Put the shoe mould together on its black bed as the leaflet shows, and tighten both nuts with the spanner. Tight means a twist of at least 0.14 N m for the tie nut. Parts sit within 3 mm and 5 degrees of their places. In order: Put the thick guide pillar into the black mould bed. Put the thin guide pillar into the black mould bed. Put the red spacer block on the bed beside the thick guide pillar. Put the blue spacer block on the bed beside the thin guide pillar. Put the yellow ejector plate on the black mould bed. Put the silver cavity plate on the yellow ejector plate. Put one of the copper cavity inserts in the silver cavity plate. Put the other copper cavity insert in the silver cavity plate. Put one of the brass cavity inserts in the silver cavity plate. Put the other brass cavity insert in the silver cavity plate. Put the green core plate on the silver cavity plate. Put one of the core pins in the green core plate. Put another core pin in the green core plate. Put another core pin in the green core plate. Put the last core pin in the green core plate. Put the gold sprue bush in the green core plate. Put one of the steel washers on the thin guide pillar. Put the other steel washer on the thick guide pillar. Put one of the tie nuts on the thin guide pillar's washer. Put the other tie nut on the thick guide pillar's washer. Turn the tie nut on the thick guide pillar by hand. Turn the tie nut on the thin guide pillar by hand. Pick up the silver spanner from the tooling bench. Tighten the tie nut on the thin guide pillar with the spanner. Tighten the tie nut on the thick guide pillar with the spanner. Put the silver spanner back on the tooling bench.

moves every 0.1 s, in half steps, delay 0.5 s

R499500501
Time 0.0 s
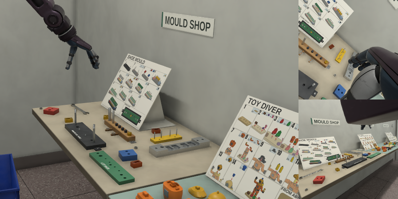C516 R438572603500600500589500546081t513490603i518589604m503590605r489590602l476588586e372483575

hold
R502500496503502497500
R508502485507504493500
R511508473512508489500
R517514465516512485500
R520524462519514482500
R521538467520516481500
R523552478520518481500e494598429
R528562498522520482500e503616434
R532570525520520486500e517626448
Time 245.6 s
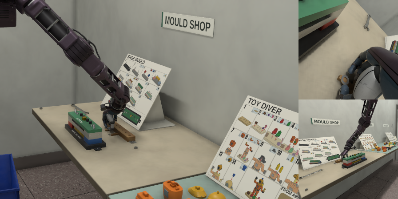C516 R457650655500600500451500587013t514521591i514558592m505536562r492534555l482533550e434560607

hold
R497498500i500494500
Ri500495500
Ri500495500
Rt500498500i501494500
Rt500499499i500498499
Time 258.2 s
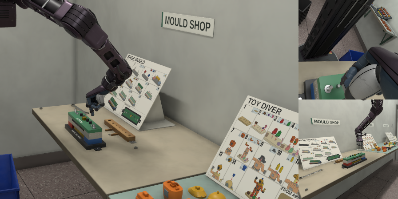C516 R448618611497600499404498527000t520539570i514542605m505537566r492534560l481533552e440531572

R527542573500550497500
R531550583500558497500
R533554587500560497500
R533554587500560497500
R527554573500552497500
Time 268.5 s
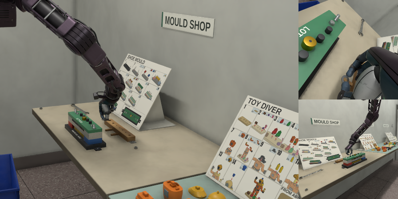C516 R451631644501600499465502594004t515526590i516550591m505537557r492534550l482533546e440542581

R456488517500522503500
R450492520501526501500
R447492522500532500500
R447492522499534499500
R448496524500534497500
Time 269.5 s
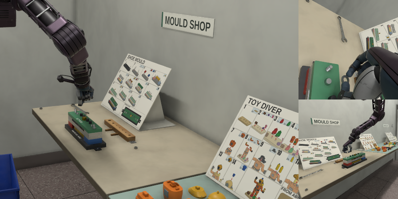C516 R427624654499600500514501599005t515526590i516550591m505538554r491535548l482535544e430549572

R499502501499500499500
R499500501
hold
hold
hold
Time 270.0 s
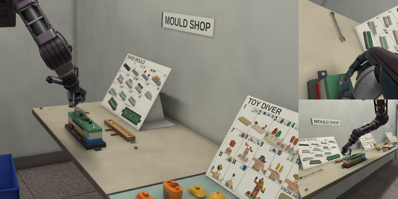C516 R421627656499600500528500596005t515526590i516550591m505538554r491535548l482535544e422557572

hold
R498502504
hold
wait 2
R503504503501500499500
R507510504502500496500
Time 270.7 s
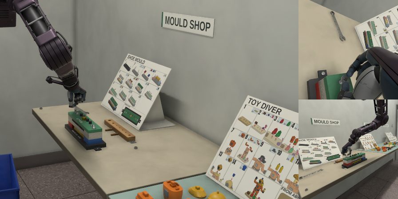C516 R421628656500600500528500596005t515526590i516550591m505538554r491535548l482535544e422557573

R507510507
R504508507
R503506506
R503504503
R501502501
R500502503
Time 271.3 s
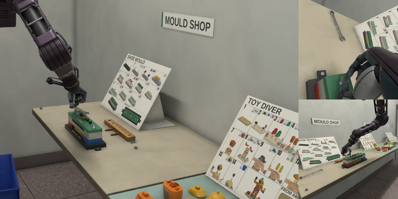C516 R422629657502600500528499596005t515526590i516550591m505538554r491535548l482535544e421558573

R499506501
R497508500
R497514500
R499520501
hold
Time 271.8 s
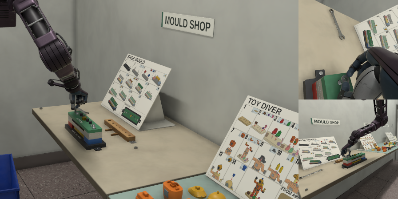C516 R423630658502600500528499596004t515527590i516549591m505538554r491535548l482535544e421559574

R499506501
hold
hold
hold
Rt501502499i500498499
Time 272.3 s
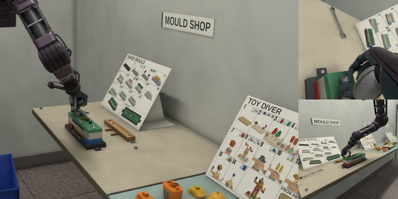C516 R423634658502600500528499596004t515527590i516549591m505538554r491535548l482535544e420560575

Rt500499500i500499500
Rt500498500i500502500
Rt500495501i500505500
Rt499495500i499507500m500499502r500500502l500500501
Ri499506500m500499504l500498502
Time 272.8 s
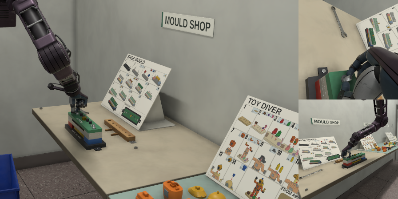C516 R423634658502600500528499596004t515527590i516549591m505538554r491535548l482535544e420560575

Rm500500505r500499505l501498503
Rm500500505l500499502
R499486501m500500504r500500503
R499462501r500500502l500500501
R517448489500510500500m500500502r500500502
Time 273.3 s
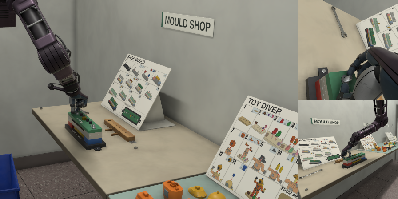C516 R423634658502600500528499596011t514522590i515555591m505537555r491535549l482535544e420561575

R546448467500528500500l501500501e517458465
R574466444500546500500l500500501
R593494429500558500500l500500501
R603514423500564500500l500500501
R607522421500566500500l501500501
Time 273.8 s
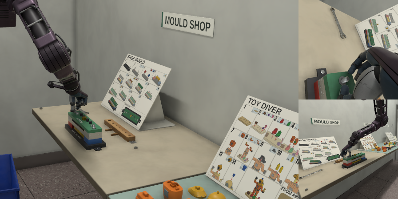C516 R423629657502600500529499596013t514521590i515557591m505537561r491534554l482533547e421557573

R607524421500566500500l501500501
R606526423500566500500l500500501
R606526423500568500500l500500501e496510507
R606524423500566500500e501514516
R606528423500566500500e503524527
